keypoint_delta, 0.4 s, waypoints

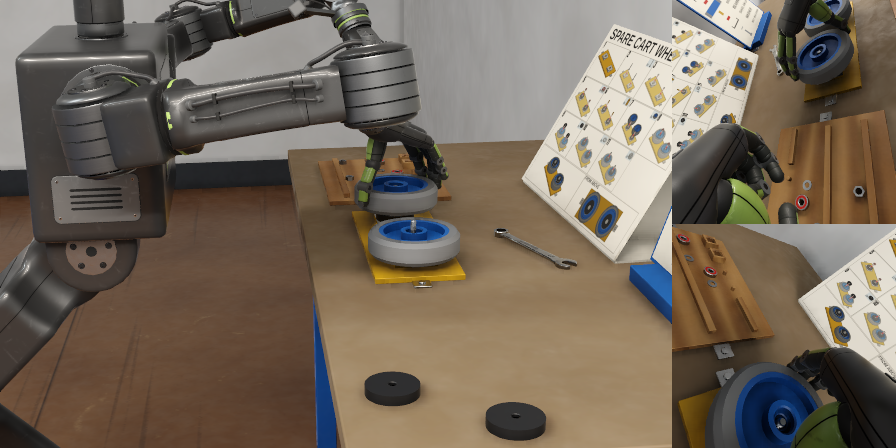R 85 457 1576, 3 100 8, 73 -7 68, 96, tips 15 -23 117, 22 111 122, 4 110 124, -12 105 122, -29 103 103. L 49 391 1849, 0 100 0, -58 0 81, 11, tips 17 -29 106, 17 -65 108, 7 -44 74, -10 -40 66, -21 -39 60. Base. Camera 508, -1 31 95, 100 2 0

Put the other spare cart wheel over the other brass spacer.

R500496500500499499500499499t496513503i498478505m502489501r502494501l500500500 L501500500498499499498499499t500501500i500499500m500500500r500500499l500499499 B500500500
